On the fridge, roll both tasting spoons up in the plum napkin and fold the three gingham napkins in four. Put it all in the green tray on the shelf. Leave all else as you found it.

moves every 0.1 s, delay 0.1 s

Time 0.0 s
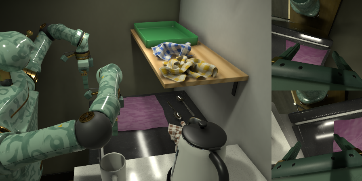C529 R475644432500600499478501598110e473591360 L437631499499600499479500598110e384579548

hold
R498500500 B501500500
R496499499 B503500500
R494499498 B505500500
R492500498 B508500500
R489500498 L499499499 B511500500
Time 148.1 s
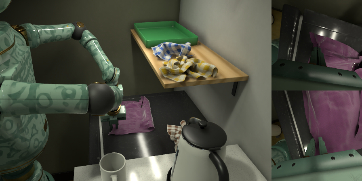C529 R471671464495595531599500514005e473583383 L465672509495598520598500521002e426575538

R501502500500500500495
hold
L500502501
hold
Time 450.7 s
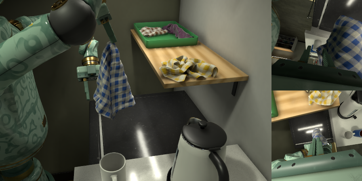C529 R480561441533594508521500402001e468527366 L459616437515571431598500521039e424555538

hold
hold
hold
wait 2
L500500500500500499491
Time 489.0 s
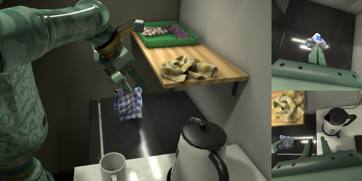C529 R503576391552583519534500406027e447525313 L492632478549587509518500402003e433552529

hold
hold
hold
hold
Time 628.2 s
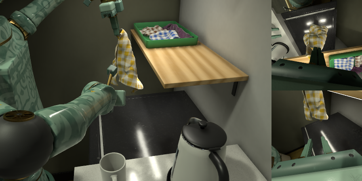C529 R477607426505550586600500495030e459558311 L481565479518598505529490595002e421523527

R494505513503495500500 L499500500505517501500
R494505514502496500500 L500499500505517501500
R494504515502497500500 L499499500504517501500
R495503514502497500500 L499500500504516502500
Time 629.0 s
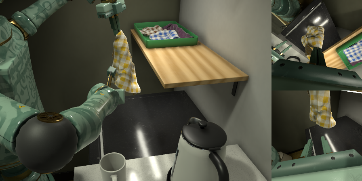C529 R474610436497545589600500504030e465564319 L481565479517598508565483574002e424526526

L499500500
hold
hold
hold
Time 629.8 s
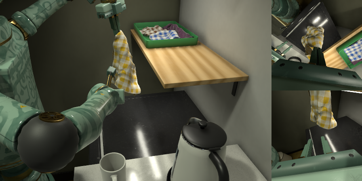C529 R473611437496545589600500504030e465564319 L481565479517598508566482573002e424526526

hold
hold
hold
hold
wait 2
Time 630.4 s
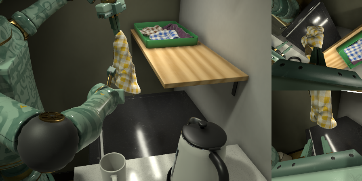C529 R473611437496545589600500504030e465564319 L481565479517598508566482573002e424526526

hold
L499499500500500498500
L498498500501500495500
L497498500501500492500
L497498499501500489500
L497497499501500488500
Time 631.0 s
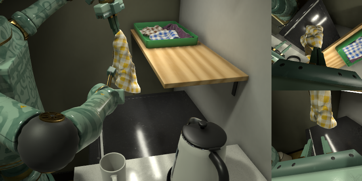C529 R473611437496545589600500504030e465564319 L480565479525596509564476573002e421527529

L497497499502499489500
L497497499502499489500
L497497499502500489500
L497496500501500489500
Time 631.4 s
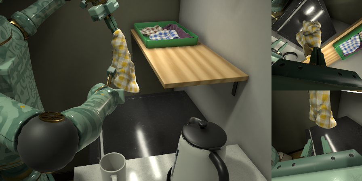C529 R473611437496545589600500504030e465564319 L479564479541590512558464573002e418527532

L497496500501499488500
L496497499501499488500
L496497499502500489500
L497497499502500490500
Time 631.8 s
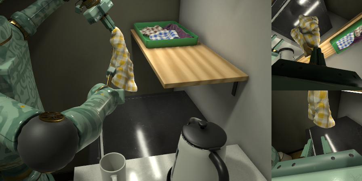C529 R473611437496545589600500504030e465564319 L478563478556582513551454573002e416528535

L498497499501500491500
L498497500501500493500
L498498500501499496500
L499499500500499498500
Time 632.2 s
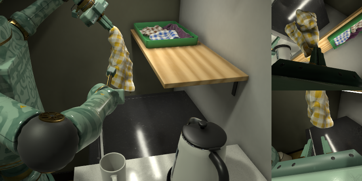C529 R473611437496545589600500504030e465564319 L477562478565575515545447572002e414528536

L499500500500500499500
L499500500
hold
hold
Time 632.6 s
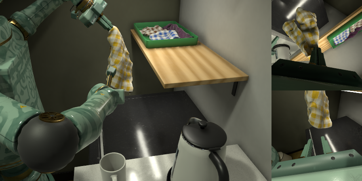C529 R473611437496545589600500504030e465564319 L477562478566574515544446572002e414528536

hold
hold
hold
hold
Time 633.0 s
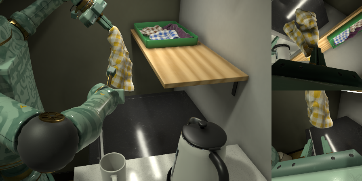C529 R473611437496545589600500504030e465564319 L477562478566574515544447572002e414528536

hold
hold
hold
hold
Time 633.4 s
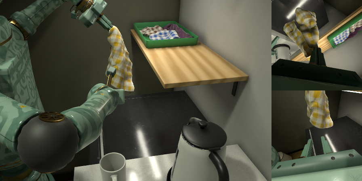C529 R473611437496545589600500504030e465564319 L477562478566574515544447572002e414528536

hold
hold
hold
R500493497502500500500 L500492501
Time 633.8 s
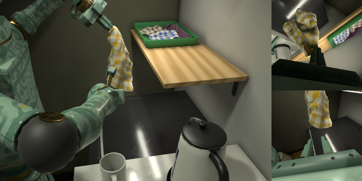C529 R473611437496545589600500504030e465564319 L477562478566574515544447572002e414528536

R500485495505500500503 L499485503
R500477494509499500500 L498477503
R499473495511499501503 L498472504
R500471496512499501500 L498468505
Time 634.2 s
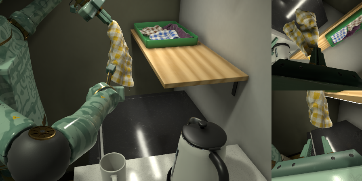C529 R474602435496535593600500505036e460570313 L477553480566574515544447572002e412525536

R500471498513499501500 L498468506
R499473499513499501500 L498469505
R498473501513499501500 L498470505
R498474504514499501500 L498470505
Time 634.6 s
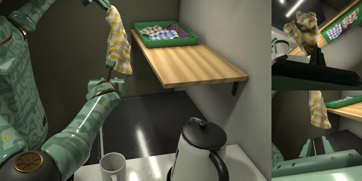C529 R474591434494518598600501506036e456579310 L476540482566574515544447572002e408520535

R498475508514500500503 L498469505
R497476513514500501500 L498470505
R496476517515499501500 L498470505
R497480517514499501500 L498473504
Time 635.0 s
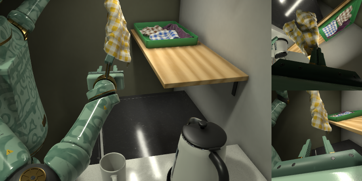C529 R473580439493498600600500507039e456589315 L476528484565574515544447572002e406516532

R497483517512500501500 L499476504
R497487514509500501500 L499481503
R497491510507500501500 L499487502
R499495505 L499493501
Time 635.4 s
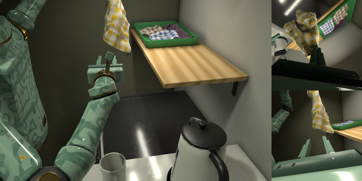C529 R472575445493484598600500507039e456598322 L475520486566574515544447572002e405512530

hold
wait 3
R499500500
R499500501
hold
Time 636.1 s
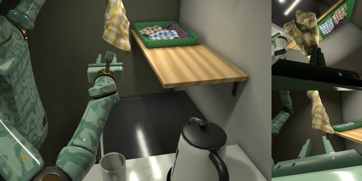C529 R472574445493483598600501507039e457599322 L475519486566574515544447572002e404512530

hold
hold
R499500505503499500497
R498500511506497500500
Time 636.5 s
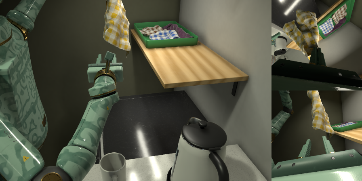C529 R472574446492481598600501508036e456600324 L475519486566574515544447572002e404512530

R497499517509496501500
R497499521510496501496
R496499522509497501500
R496498523508498501500
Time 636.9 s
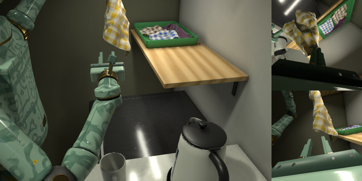C529 R471574454487469594599500513032e454612337 L475519486566574515544447572002e404512530

R496496524507498501500
R496494524507498501500
R496493523506499501500
R497492521504500501500
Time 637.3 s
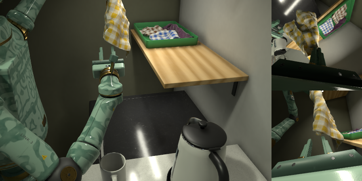C529 R469572464485459590599500516032e453618350 L475519486566574515544447572002e404512530

R497489517
R497486513
R498483509500500500500
R499482507
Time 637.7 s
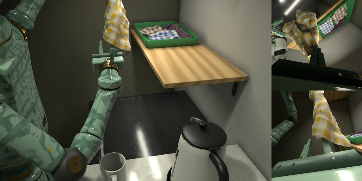C529 R468566470486458589599500516032e456616356 L475519486566574515544446572002e404512530

R499484504
R499488502
R499493500
R500497500
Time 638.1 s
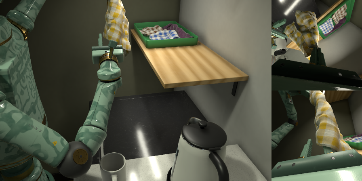C529 R468561471485458590599500516032e459613357 L475519486566574515544447572002e404512530

hold
hold
hold
hold
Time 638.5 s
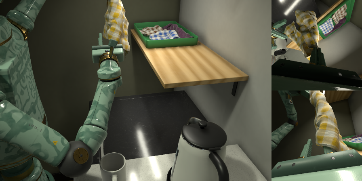C529 R468561472486458590599500516032e459613357 L475519486566574515544447572002e404512530

hold
hold
hold
hold
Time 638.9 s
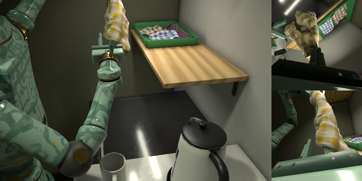C529 R468561472486458590599500516032e459613357 L475519486566574515544447572002e404512530

hold
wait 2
R501499500500500500482
R503498501500500500468
R503497501
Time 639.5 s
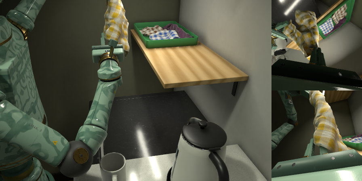C529 R469561472486458590599500516001e459612358 L475519486566574515544447572002e404512530

R502498500
R501499500
hold
hold
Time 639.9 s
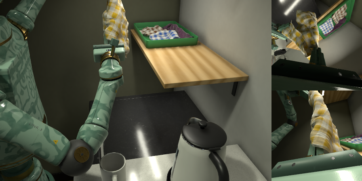C529 R470561472486458590599500516001e460612358 L475519486566574515544447572002e404512530

hold
hold
hold
hold
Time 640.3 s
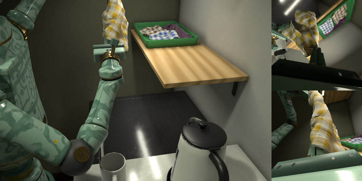C529 R470561472486458590599500516001e460612358 L475519486566574515544447572002e404512530

hold
hold
hold
hold
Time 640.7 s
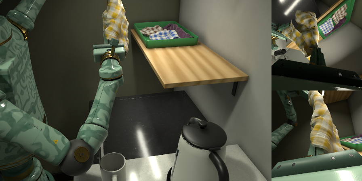C529 R470561472486458590599500516001e460612358 L475519486566574515544447572002e404512530

hold
R500498496497500499500 L499501502500501501500
R501495491493500499500 L498504504500503502500
R503494486488500498500 L497508506500504503500
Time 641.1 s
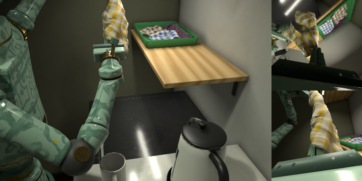C529 R470560470485462591599500516001e462608354 L475520487565575514546447571002e404513531

R503495483485500497500 L496511507500505505500
R503496481484500497500 L496514507500506506500
R503498481483500497500 L495516507500506506500
R502501481483499497500 L495518506500506507500
